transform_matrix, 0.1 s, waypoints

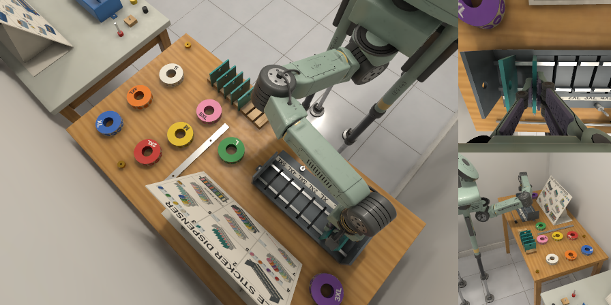R 653 257 69, 0 2 -100, 0 -100 -2, 5. Base. Camera 896 109 904, -22 -26 -94, -70 72 -3
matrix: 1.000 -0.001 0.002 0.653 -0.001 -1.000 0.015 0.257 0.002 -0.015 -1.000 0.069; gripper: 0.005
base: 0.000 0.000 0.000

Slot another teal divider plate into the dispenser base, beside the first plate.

matrix: 1.000 -0.001 0.003 0.653 -0.001 -1.000 0.016 0.257 0.003 -0.016 -1.000 0.068; gripper: 0.000
